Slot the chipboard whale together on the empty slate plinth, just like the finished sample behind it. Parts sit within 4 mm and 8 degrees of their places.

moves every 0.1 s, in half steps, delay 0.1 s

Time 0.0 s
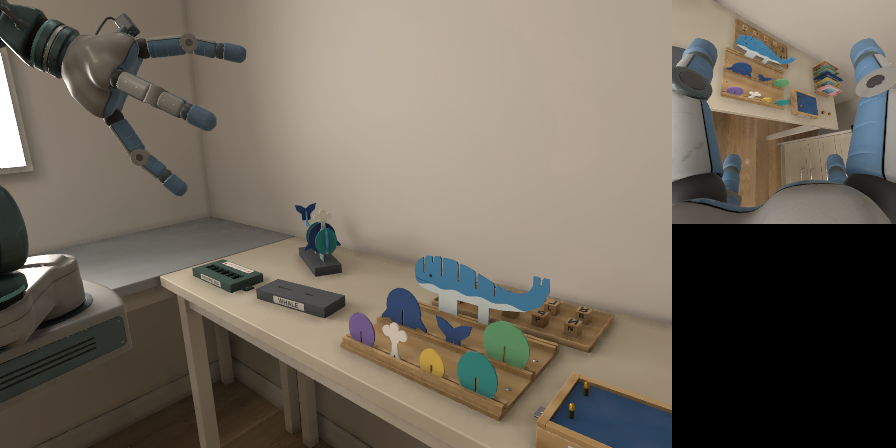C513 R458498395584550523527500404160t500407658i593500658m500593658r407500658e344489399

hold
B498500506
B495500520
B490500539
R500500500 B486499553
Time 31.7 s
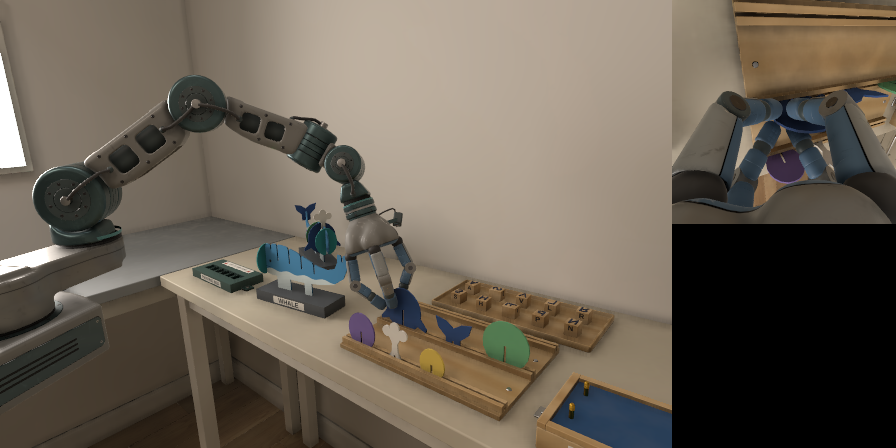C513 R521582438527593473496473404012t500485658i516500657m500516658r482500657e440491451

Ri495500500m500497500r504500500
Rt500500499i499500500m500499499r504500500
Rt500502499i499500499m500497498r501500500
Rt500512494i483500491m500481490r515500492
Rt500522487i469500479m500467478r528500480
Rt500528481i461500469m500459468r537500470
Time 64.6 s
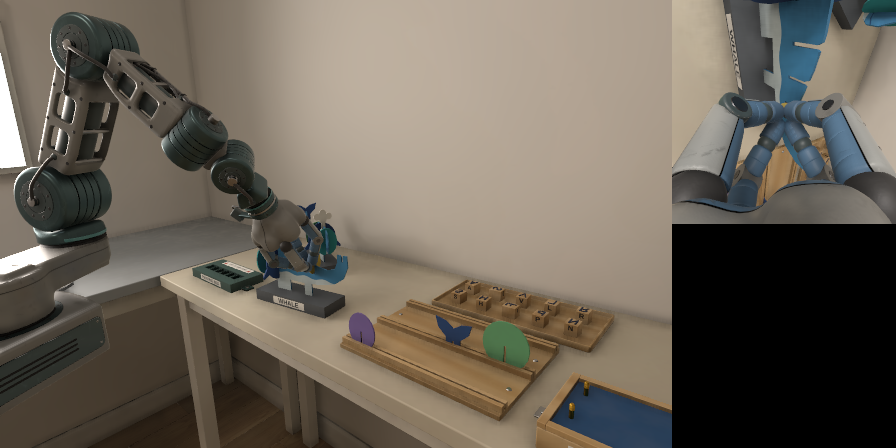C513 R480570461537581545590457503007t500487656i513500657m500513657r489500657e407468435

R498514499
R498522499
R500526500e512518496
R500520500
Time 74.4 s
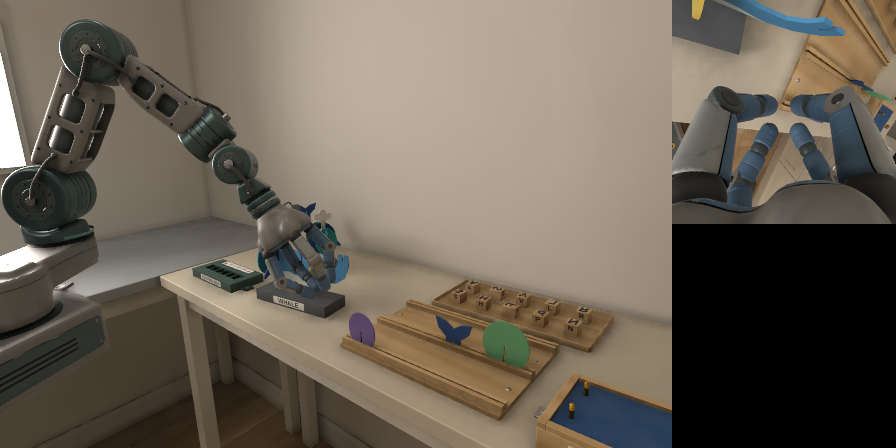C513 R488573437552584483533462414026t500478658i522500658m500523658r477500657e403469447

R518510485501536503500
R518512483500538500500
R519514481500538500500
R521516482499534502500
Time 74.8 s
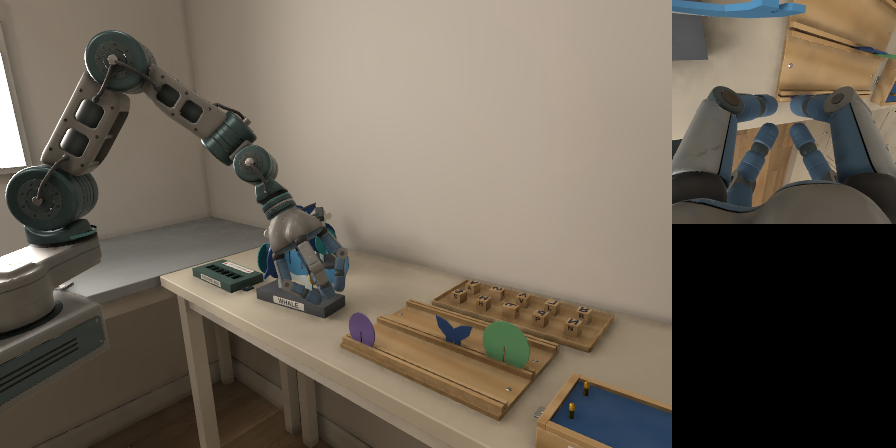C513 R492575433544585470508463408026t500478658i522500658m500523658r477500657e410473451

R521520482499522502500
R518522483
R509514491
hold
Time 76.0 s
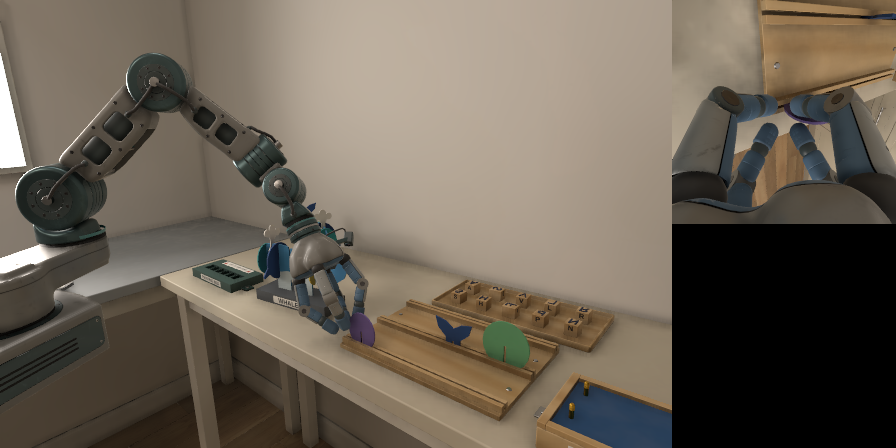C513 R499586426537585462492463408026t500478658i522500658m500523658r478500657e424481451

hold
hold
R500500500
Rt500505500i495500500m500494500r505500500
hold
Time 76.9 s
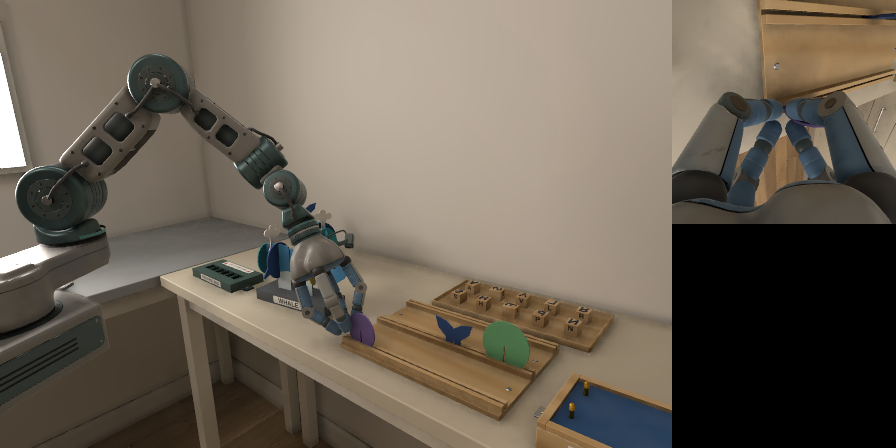C513 R499587426537585462492463408010t500486658i515500658m500515658r484500658e425482451

Rt500506500i499500500m500499500r505500500
Rt500506500i500500499m500500499r505500500
R500500500t500505499r506500500
R500492500r507500499
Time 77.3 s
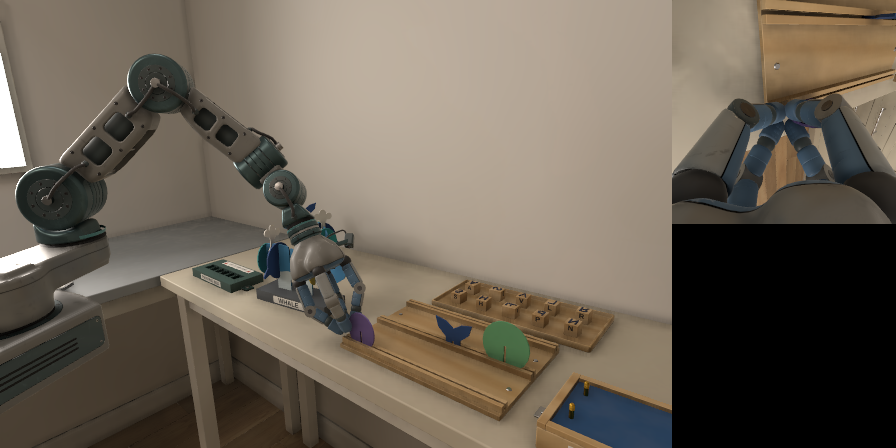C513 R499587426537585462492463408004t500491659i515500658m500514658r488500659e425482451

R500482500t500506497i493500497m500493497r507500496
R500472500m500492497
R500462500500498500500i492500497
R493454502500484500500r506500496
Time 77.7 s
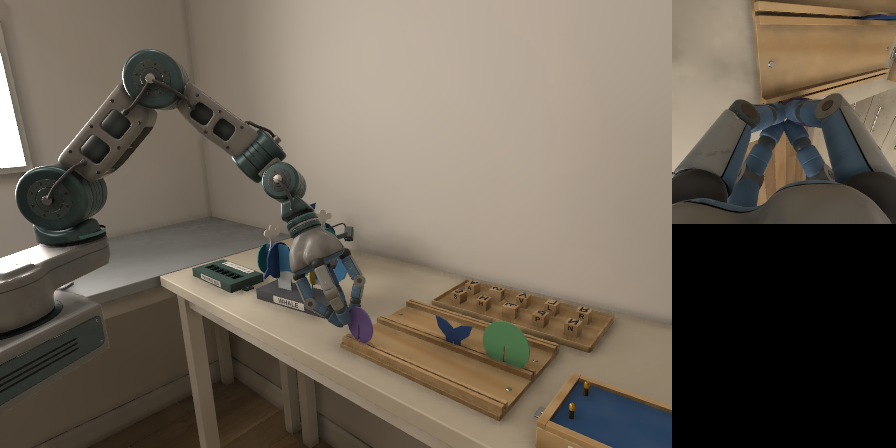C513 R499582426537585463492463408002t500491659i514500658m500512658r488500659e423480451

R485452506500470500500t500505497
R477456511500464500500
R474464515500462500500r506500497
R471472518499460502500
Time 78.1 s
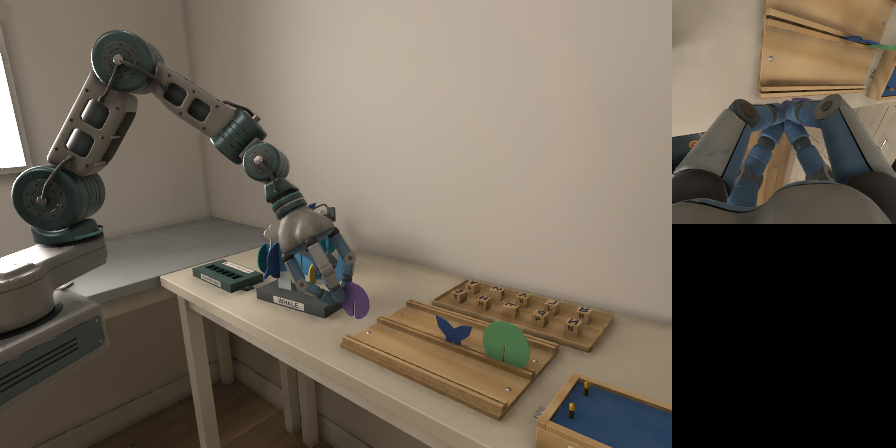C513 R496573428545585471512462408002t500491658i513500658m500512658r488500658e414472448

R469478517501462503500t500504497r505500497
R467482516501462503500
R469484517500462500500
R470484520500462500500t500504498i494500497
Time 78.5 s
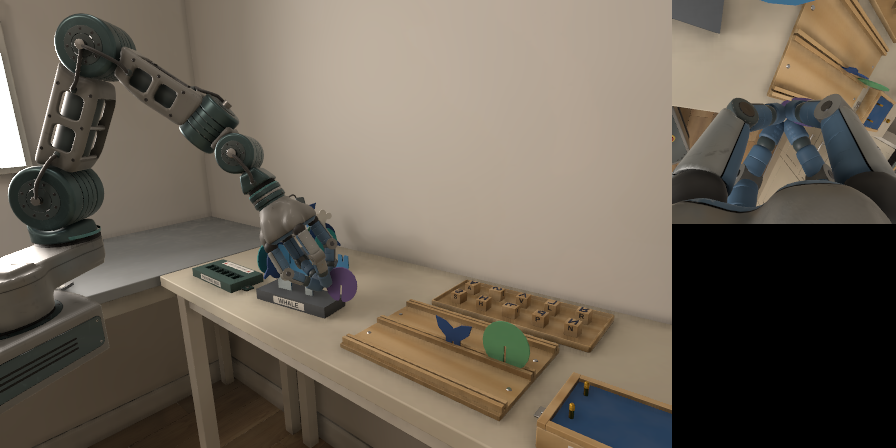C513 R489568432550585486539463416002t500491658i513500658m500512658r488500658e402467444

R474486521501462503500
R477486520501462503500
R478486522499462502500r504500497
R479486525500462500500
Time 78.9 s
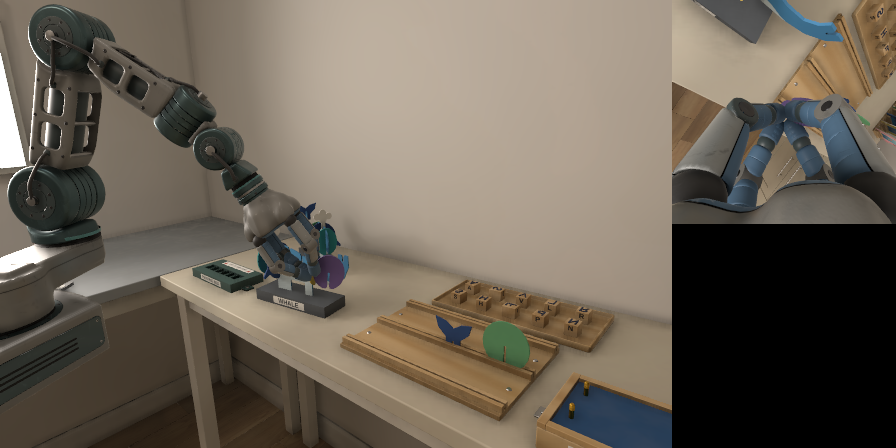C513 R483565437552585500562463430002t500491658i513500658m500512658r488500658e395463442

R482488528502460501500
R484488528501460503500
R484488528499462502500t500503498
R485486531500462500500r504500498
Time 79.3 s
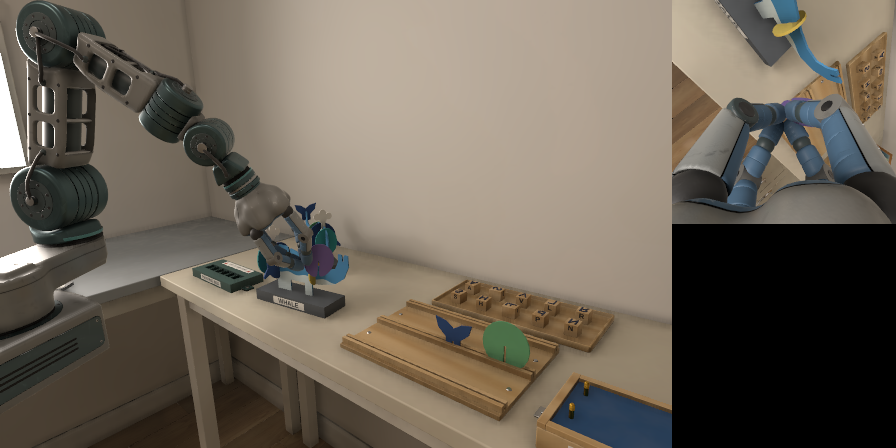C513 R479562444549586516579463452002t500491658i513500658m500512658r488500657e391462440

R487488532502462501500
R491488533501462503500
R492488537499462502500e506508496
R490488541499462502500
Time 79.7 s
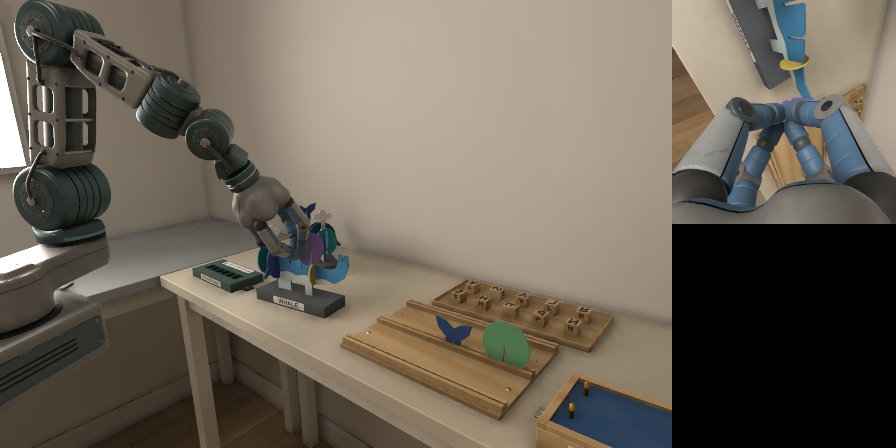C513 R477559451542586529590464476002t500491657i513500658m500512658r488500657e391462439

R487486544502462501500
R491490546502464501500
R489494545500470500500
R490504537500482500500
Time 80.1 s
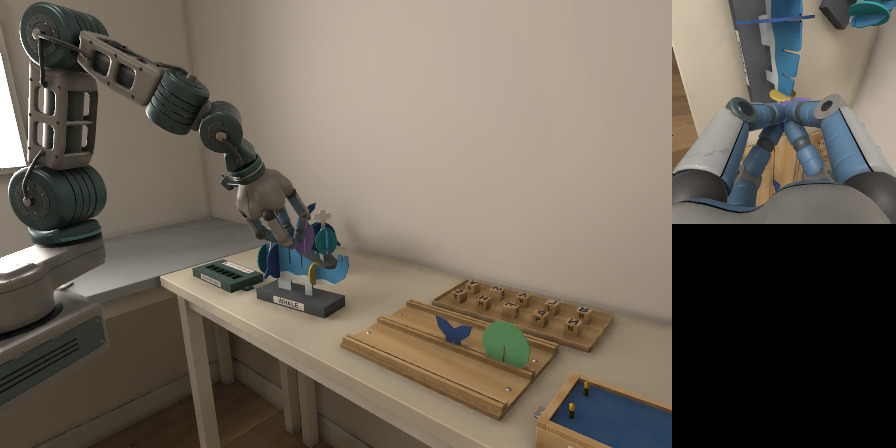C513 R474557461532586539593464502002t500491657i513500658m500512658r488500657e393463439

R494510523r503500498
R499510510
hold
hold
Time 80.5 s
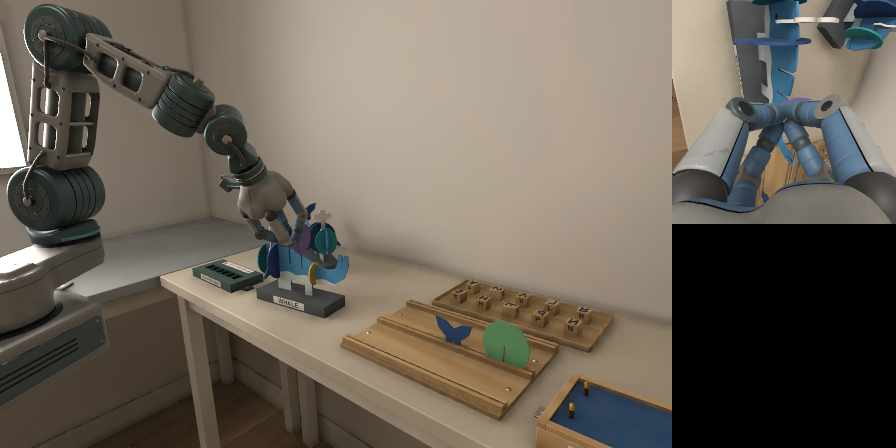C513 R473558466530586541593464506002t500491657i513500658m500512658r487500657e394464440

Rt500503498
hold
R499506497507498492500
R499512497512496483500
R499514497510496489500
R499516497504498495500
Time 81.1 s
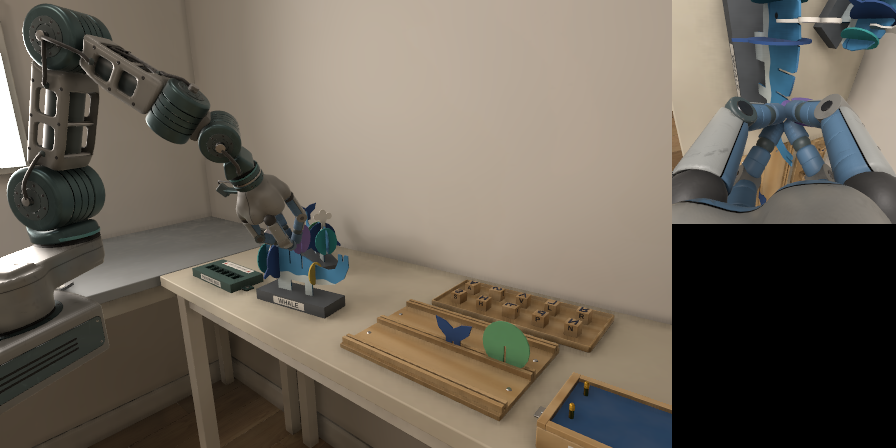C513 R473559465535582545591458506002t500491657i513500658m500512658r487500657e394464439

R501522498
R498524499
R498526499t500502498
R500524500t500502498
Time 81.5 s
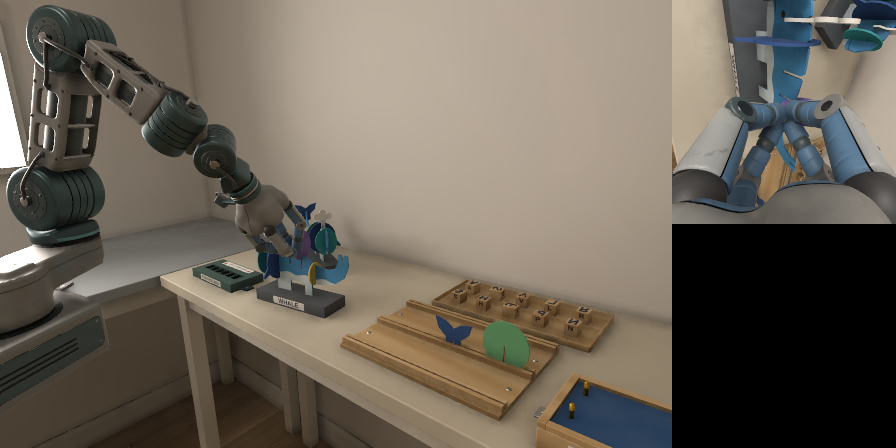C513 R472564465536581547590456506002t500491657i513500658m500512658r487500657e397465437

R500520500t500502499
R500516500
R500514500t500503499
R499514497
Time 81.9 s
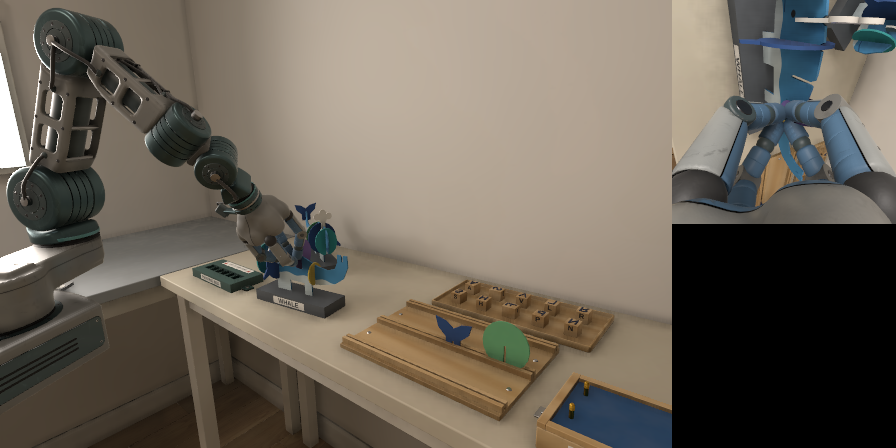C513 R473568465536581547590456506003t500490657i513500658m500512658r487500657e400466437

R499518497
R499522497503500499500
R497526497
R497526497503500499500
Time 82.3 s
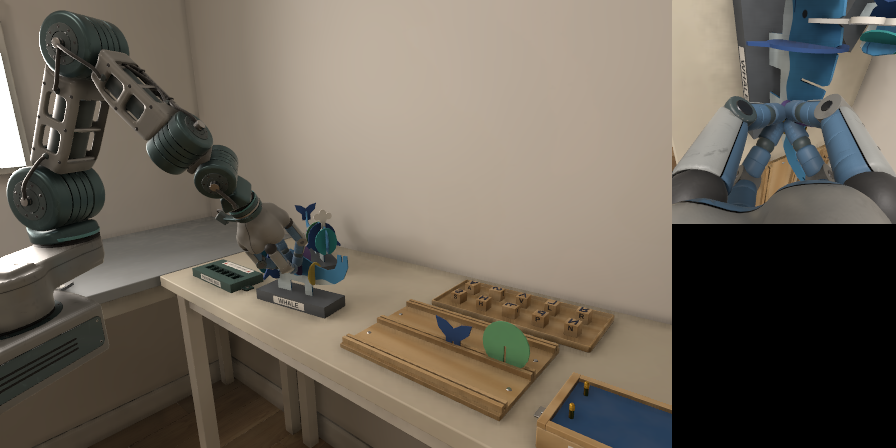C513 R472572465536580547590456506003t500490657i513500658m500512658r487500657e403467436

R499518497
R500510500r503500498
R500504500
hold
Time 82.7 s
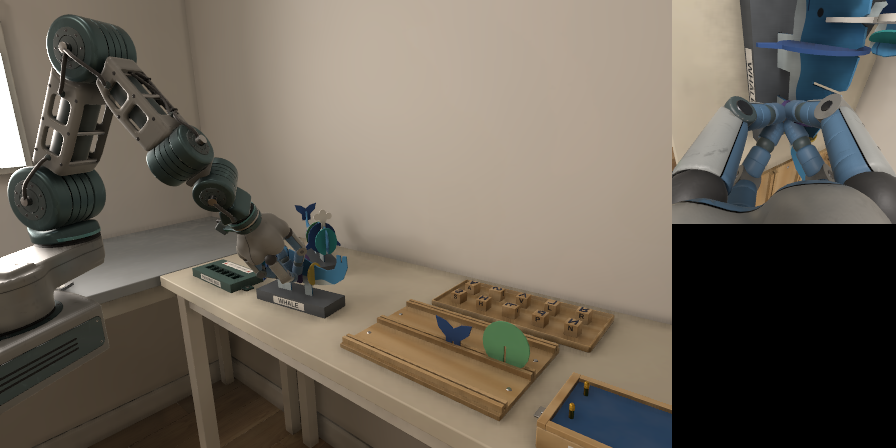C513 R472576464537579548589455505003t500490657i513500658m500512658r487500657e406469434

hold
Rt500502499
hold
hold
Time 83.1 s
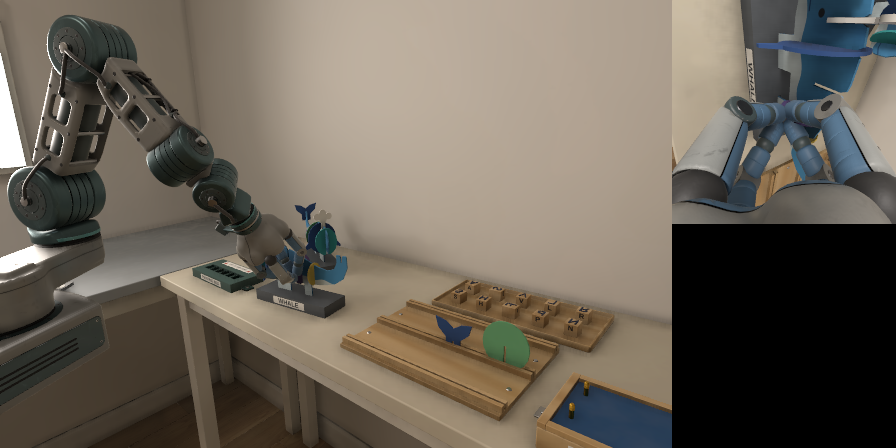C513 R472576464537579548589455505003t500490657i513500658m500512658r487500656e406469434

hold
hold
hold
hold
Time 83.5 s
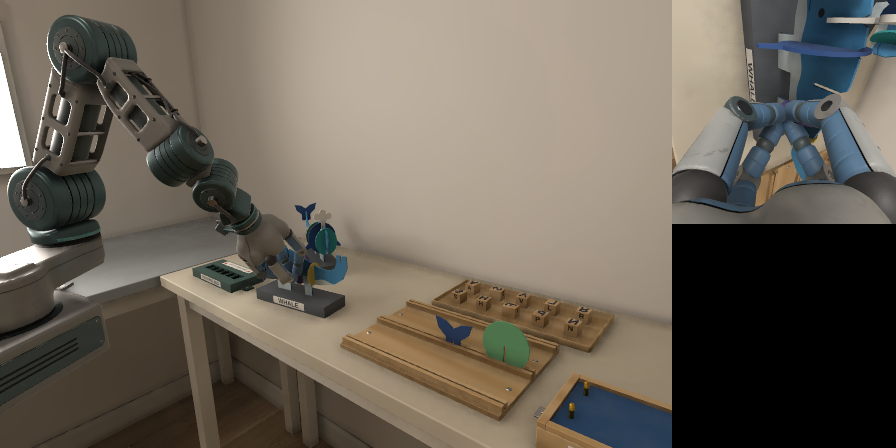C513 R472576464537580548589455505003t500490657i513500658m500512658r487500656e406469434

hold
hold
Rr502500499
hold
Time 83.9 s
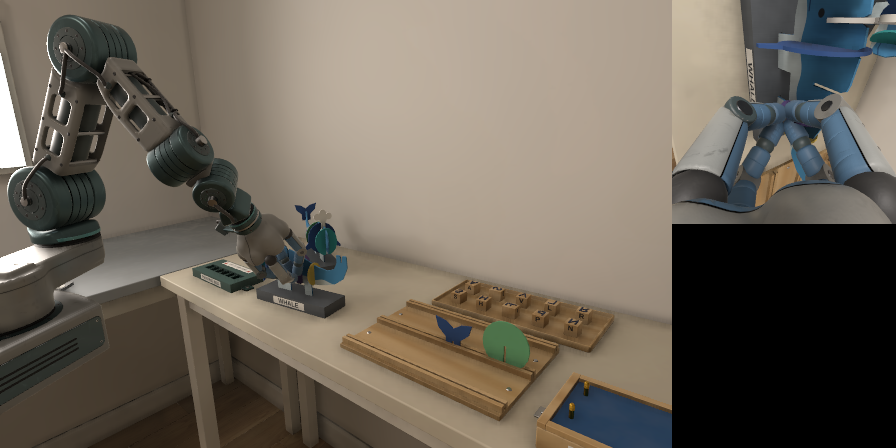C513 R472576464537579548589455505003t500490657i513500658m500512658r487500656e406469434

hold
Rr503500499
hold
hold
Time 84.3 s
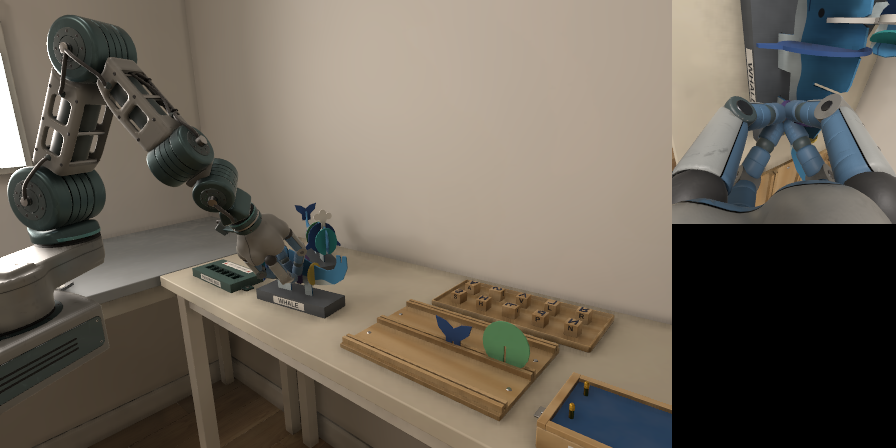C513 R472576464537579548589455505003t500490657i513500658m500512658r487500656e406469434

hold
hold
hold
R499500497t500497500i498500498m500499498r498500499
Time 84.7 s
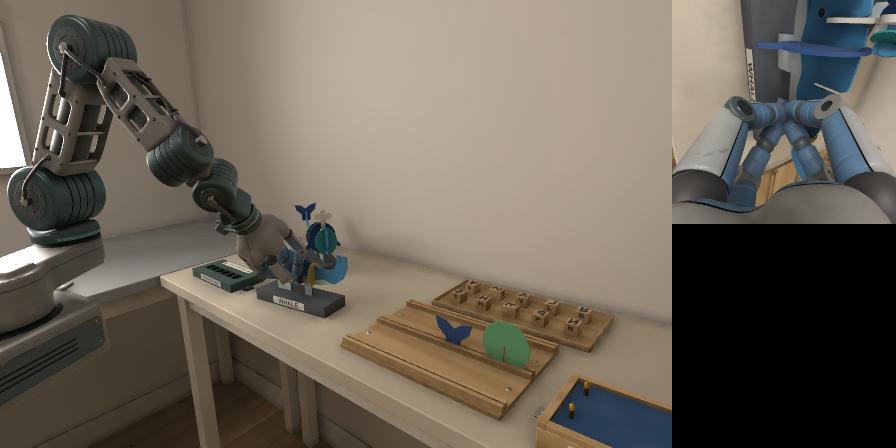C513 R472576464537579548589455505003t500490657i513500658m500512658r487500657e406469434

Rt500488500i505500499m500506499r490500500
R499500497t500484501i509500500m500510500r486500501
R499500497i509500500m500510500r489500501
R497500497t500495500i505500500m500506500r495500500
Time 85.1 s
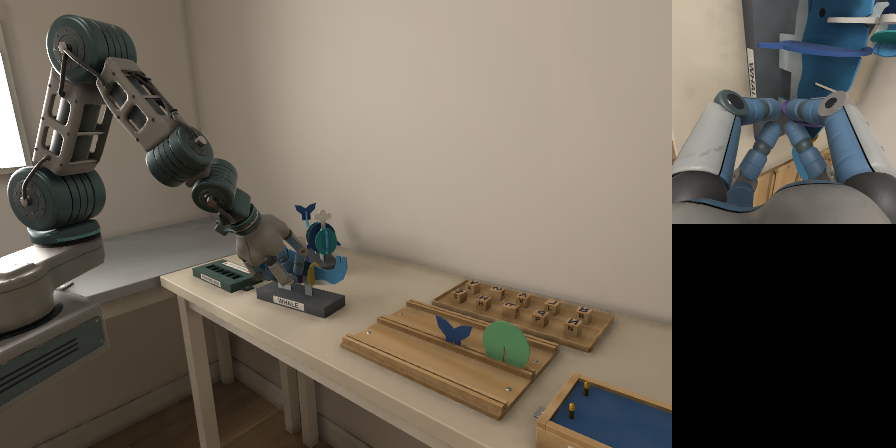C513 R472576464537579548589455505018t500480657i517500657m500517657r479500657e406469434

R494494494i502500500m500502500r499500500
R489486488t500501500r501500500
R484476480t500501500
R484472473500502500500t500502500r502500500
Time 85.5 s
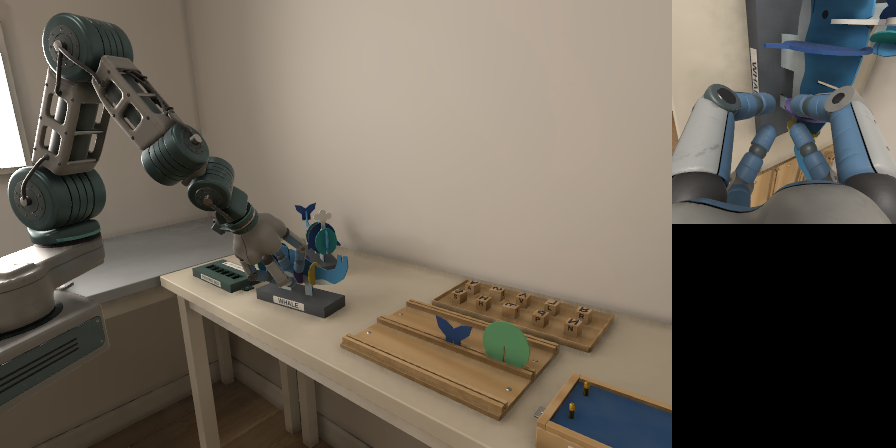C513 R470575462537579548589455505029t500475657i522500657m500523657r474500657e404468434

R496474467501508498500
R515480463501516496500
R539486458501526496500
R559492454501534496500
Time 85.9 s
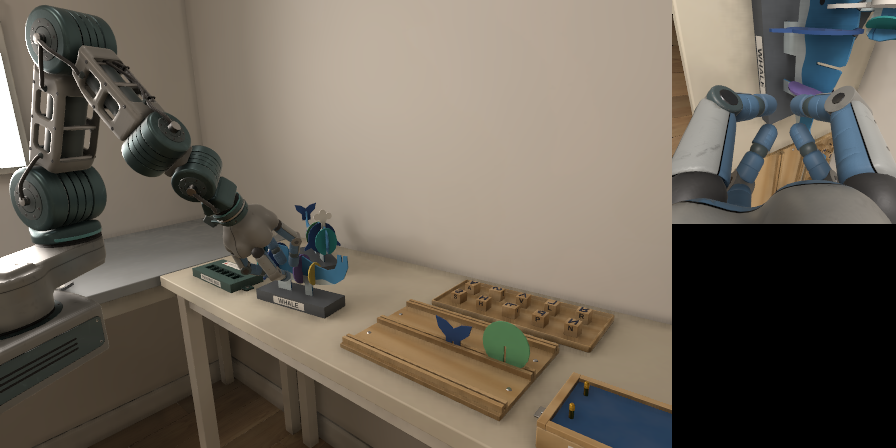C513 R470570456541579546589454499027t500477657i522500657m500523657r476500657e399466433

R565496458501536496500t500501500r501500500
R563500462500536494500
R560500465500538494500
R559502469500538494500
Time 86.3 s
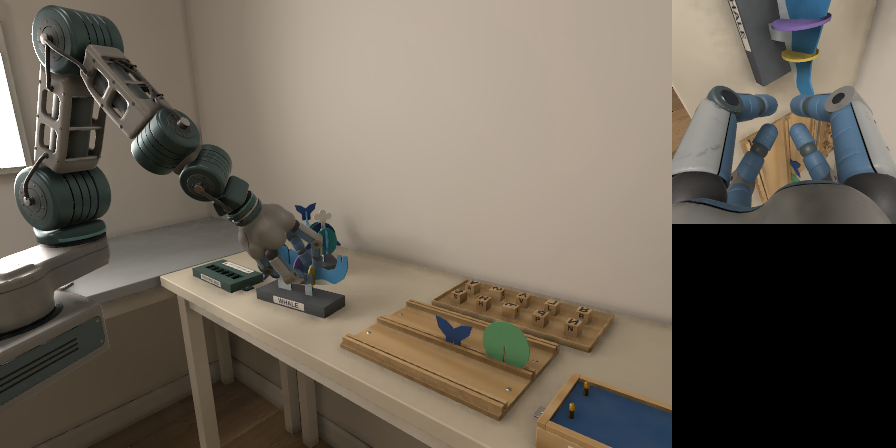C513 R483568446554577534584451476026t500477657i522500657m500523657r477500657e402466432

R556502470500538494500
R556500472500538494500
R554500472500538494500
R554502472500538494500
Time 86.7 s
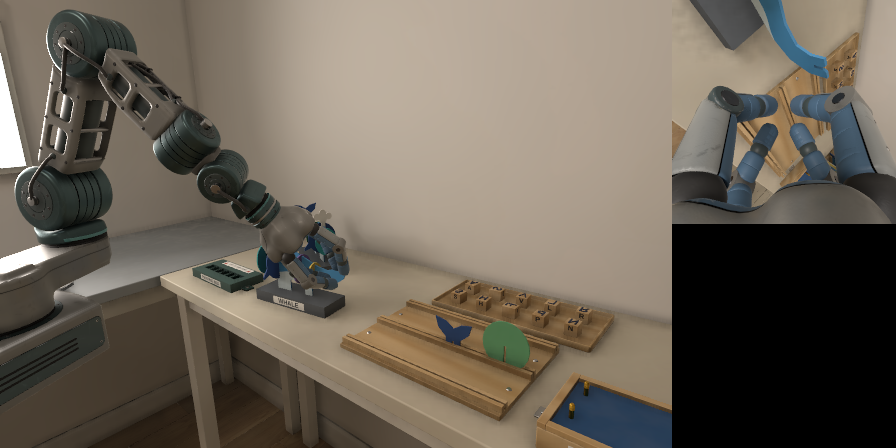C513 R496569439565574518572448454026t500478657i522500657m500523657r477500657e407468434

R554502472500538494500
R554502472500538494500
R553502473500538494500
R553502473500538494500
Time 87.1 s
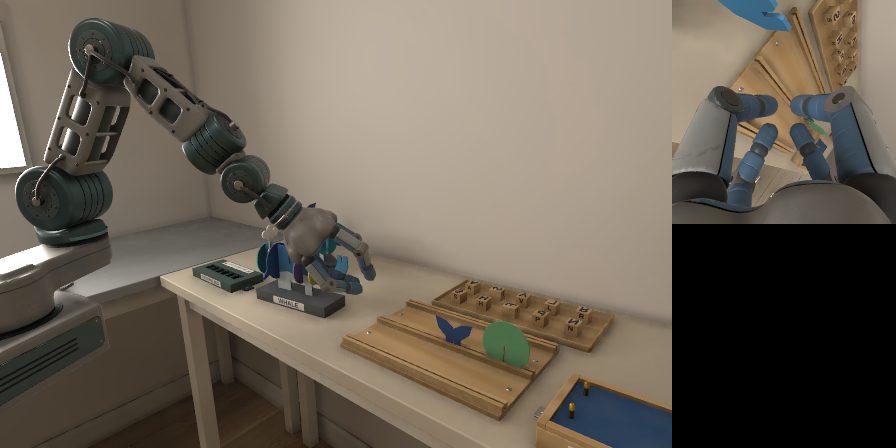C513 R508569432570571499554446436026t500478657i522500657m500523657r477500657e413471438

R555502474500538494500
R556502472502538494500
R556502470502538494500
R558502471499538496500
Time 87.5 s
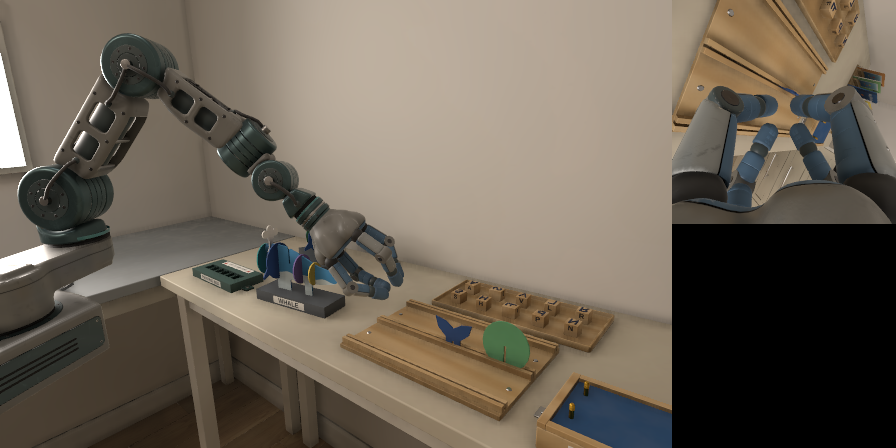C513 R520569426570569481532445423026t500478657i522500657m500523657r477500657e422476442

R560502472499538496500
R563504468500538494500
R567506463500538494500
R570508462500538494500
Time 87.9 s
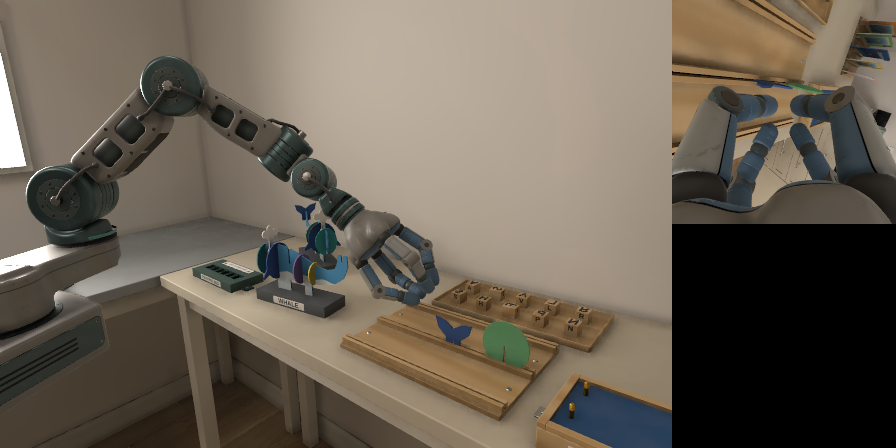C513 R533570418564566462507445417026t500478657i522500657m500523657r477500657e434485446

R569514464500534494500
R562518466499528496500
R545520473499516497500
R528520480
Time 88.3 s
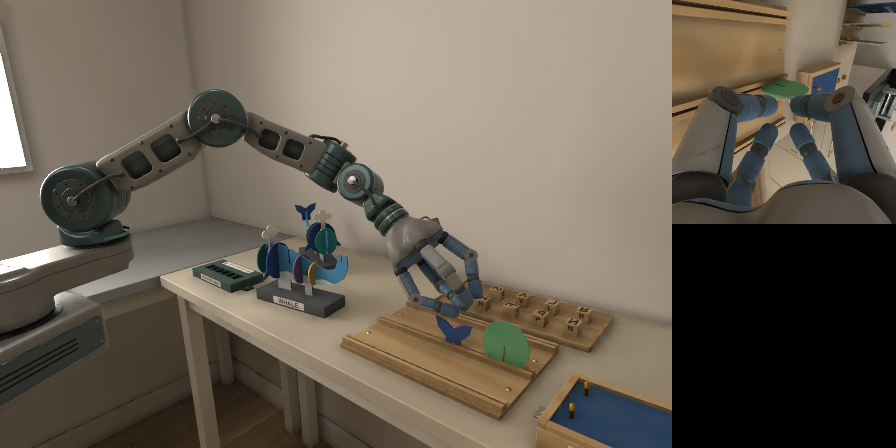C513 R548573410554565446484445418026t500478657i522500657m500523657r477500657e451499447

R511512491
R505504497
hold
hold
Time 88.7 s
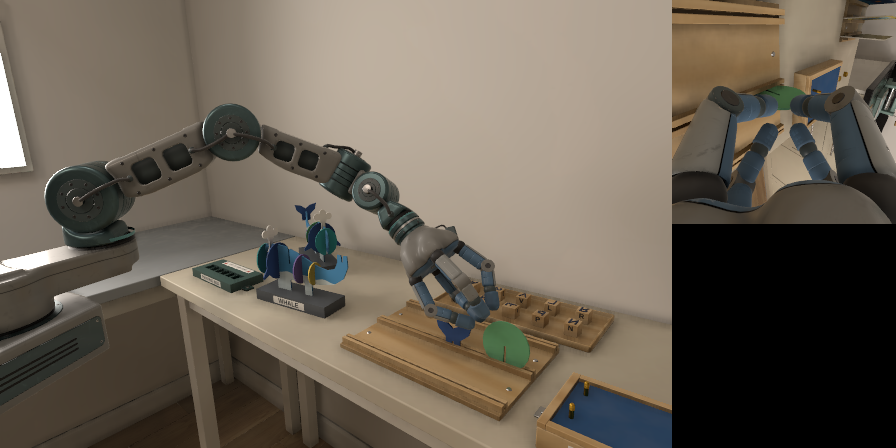C513 R551576407554564445482445418026t500478657i522500657m500523657r477500657e455503446

R504510495
R508522490503500499500
R511528487
R511526487
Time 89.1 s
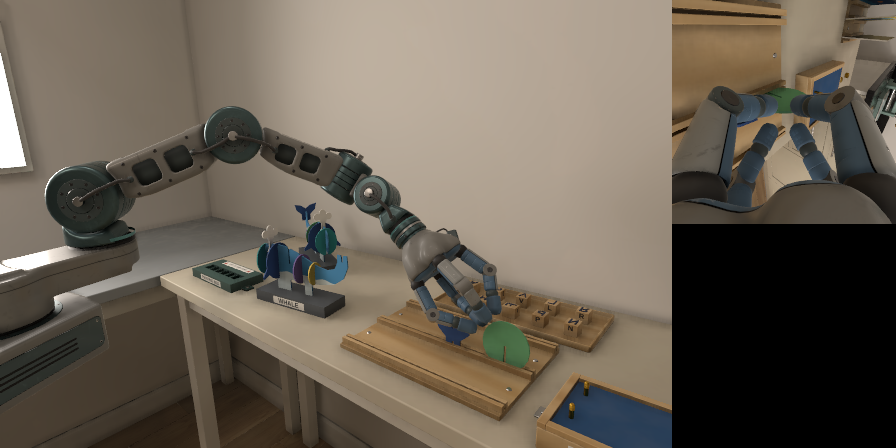C513 R552578406554564445481446418026t500478657i522500657m500523657r477500657e456505445

R508518494
R505510497
hold
hold
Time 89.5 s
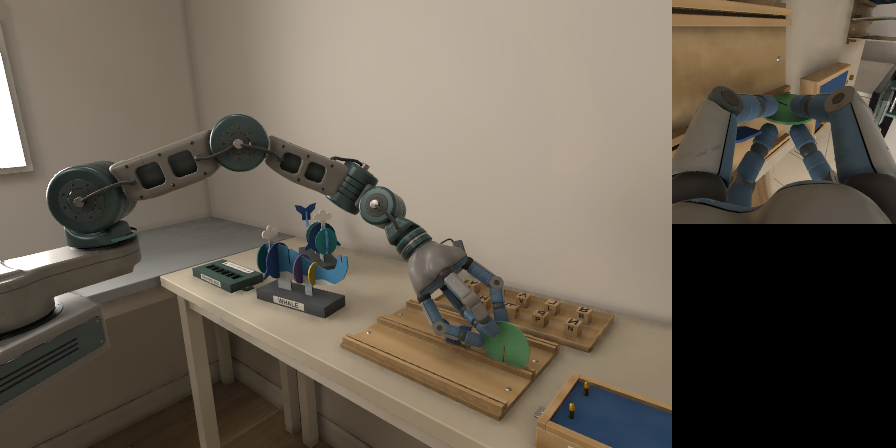C513 R554582404554564446481446418026t500478657i522500657m500523657r477500657e458508444

R500500500
hold
Rt500505500i495500500m500495500r504500500
hold
Rt500505500i495500500m500495500r504500500
Rt500505500i495500500m500495500r504500500
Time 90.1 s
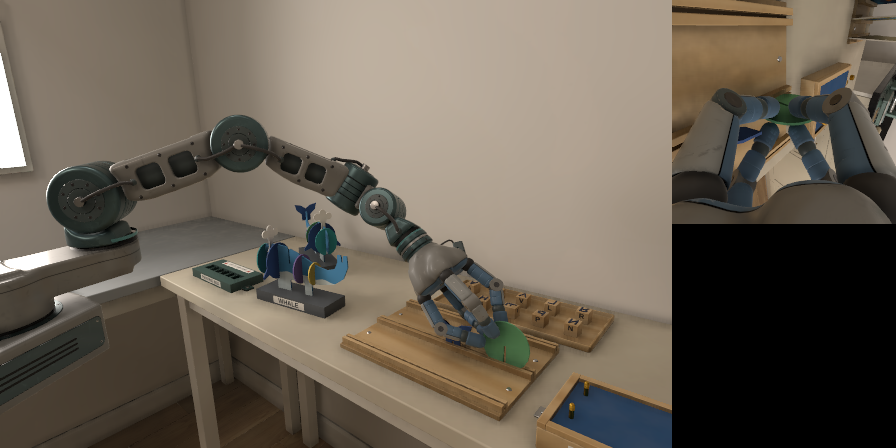C513 R554582404554564446481446418019t500481657i519500657m500519657r480500657e458508443

Rt500505500i495500500m500495500r504500500
Rt500505500i495500500m500495500r504500500
Rt500505500i495500500m500495500r504500500
Rt500500499i497500500m500500499r504500501
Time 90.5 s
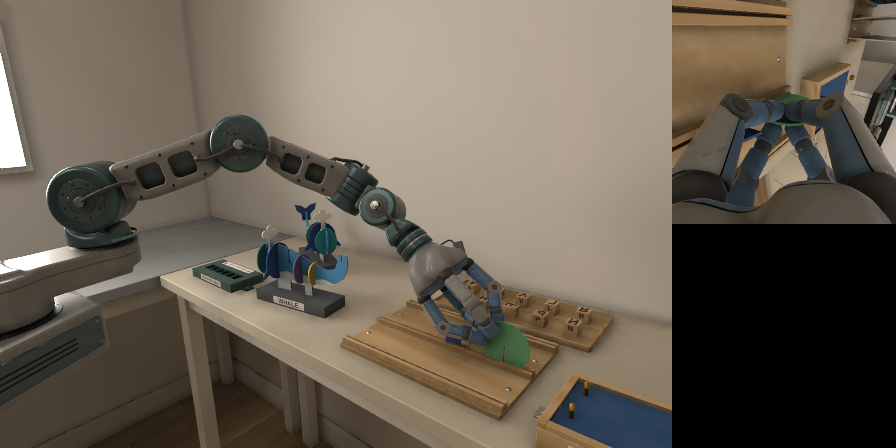C513 R554582404554564446481446418009t500487658i514500658m500515658r484500657e458508443

Rt500506497i493500496m500492496r506500497
Rt500516490i477500485m500476485r521500486
Rt500525483i465500473m500463473r533500474
Rt500527481i462500469m500461469r536500471
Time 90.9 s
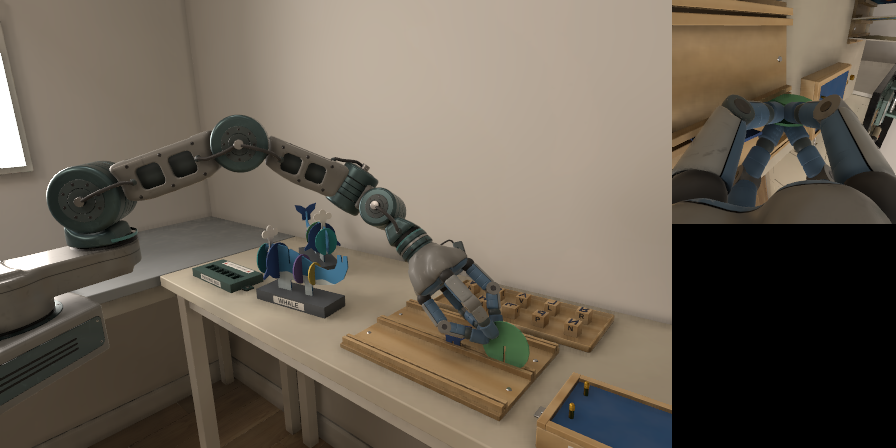C513 R554582404554564446481446418004t500489657i511500657m500512657r488500656e458508443

R500498500t500526482i463500470
R500492500t500525483m500463470r534500473
R500482500
R498472499
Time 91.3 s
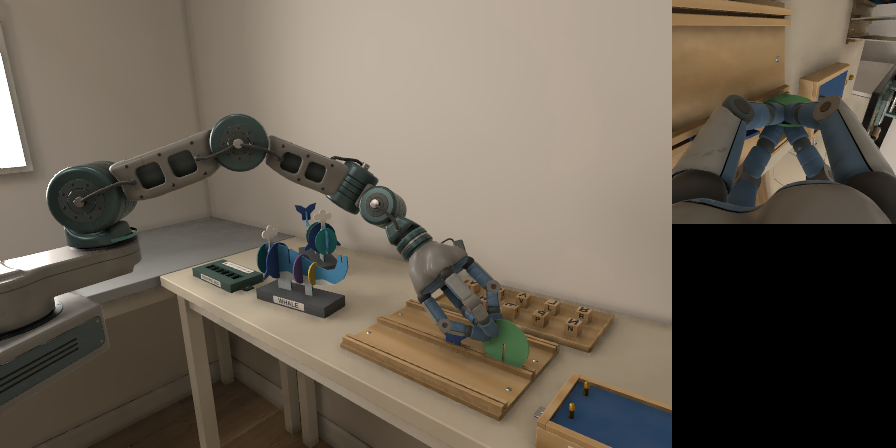C513 R554581404554564446481446418002t500490656i510500656m500511657r488500656e458508443

R496462501
R486456504500492500500
R468454508499484502500
R442454516499474502500e423428497
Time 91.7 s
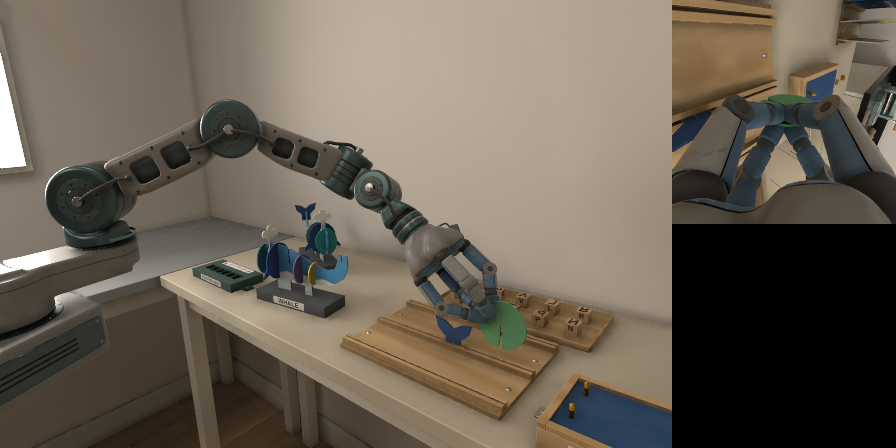C513 R552573405556564448485446417002t500490656i510500656m500511657r488500656e455502443

R420460524500468500500
R409468527500464500500
R410476523500462500500
R415482522502462501500
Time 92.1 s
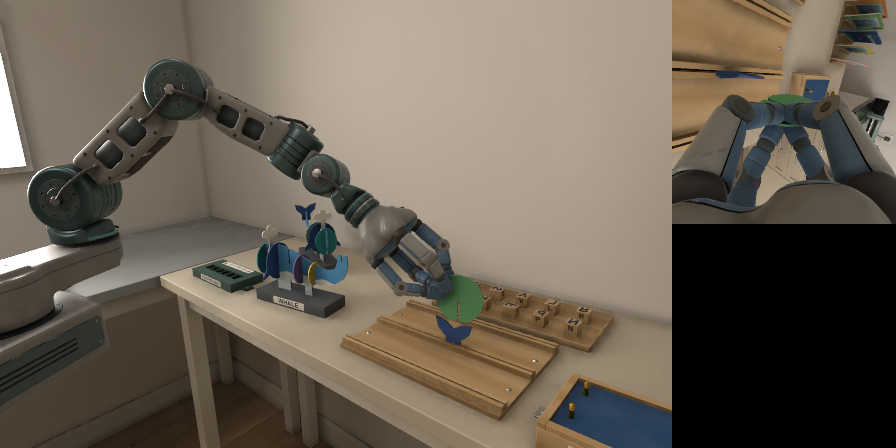C513 R535565410567564463505446416002t500490656i510500656m500511657r489500656e436485442

R418484523501462503500
R422486525499462502500
R427486528499460502500
R430486532502460501500
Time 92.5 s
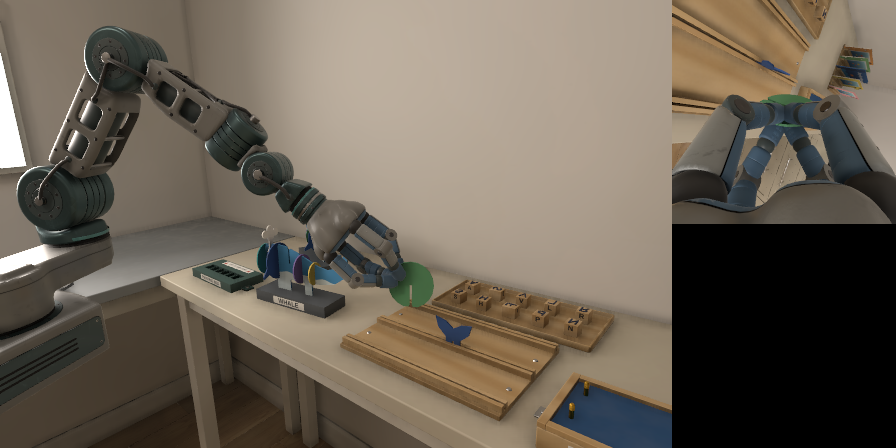C513 R518561416575564483529446421002t500490656i510500656m500511657r489500656e417473437

R434486535502460501500
R437488538499460502500
R440486541499460502500
R443486544500460500500
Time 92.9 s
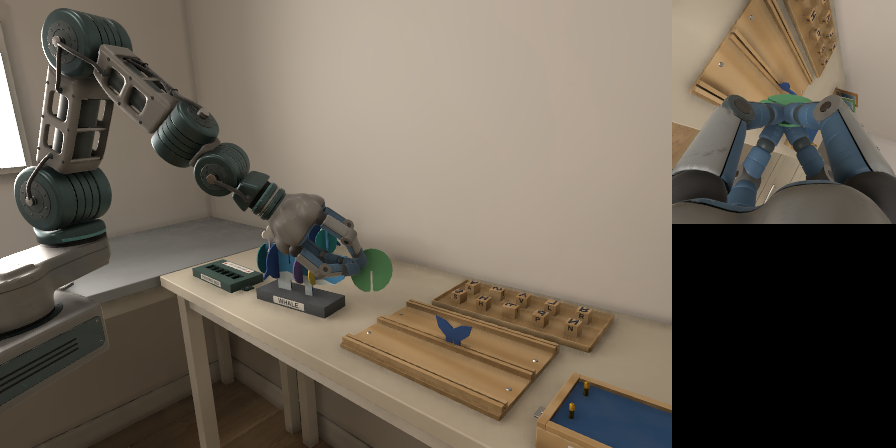C513 R503558425576564505551446433002t500490656i510500656m500511657r489500656e405467433

R444486549500460500500
R447486552502460501500
R449486557501460503500
R453486560499460502500
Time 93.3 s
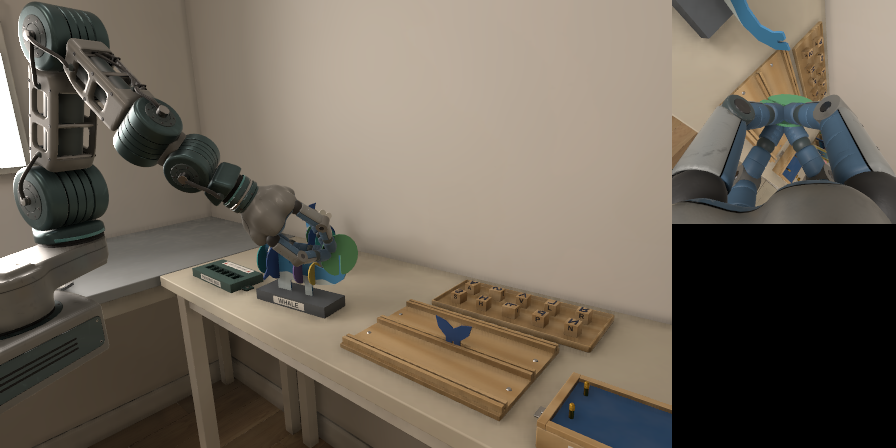C513 R490555436572564527567445450002t500490656i510500656m500511657r489500656e397465432

R453488566499460502500
R453486571500460500500
R454486575500460500500
R451486578499460502500
